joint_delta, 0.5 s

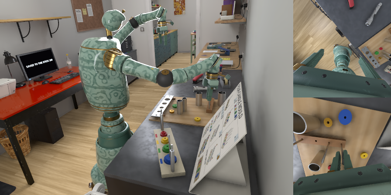R joints 73 44 -49 62 115 -134 74, 561 -421 100, -10 1 -100, -24 -97 1, 10. L joints 135 24 -102 86 164 -120 101, 474 111 368, 0 0 -100, 0 -100 0, 110. Torso joints 313. Base. Camera -3 -1360 569, 19 90 -38, 97 -24 -8

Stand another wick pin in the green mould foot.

R524510486512540469531490 L500500500501500500500500
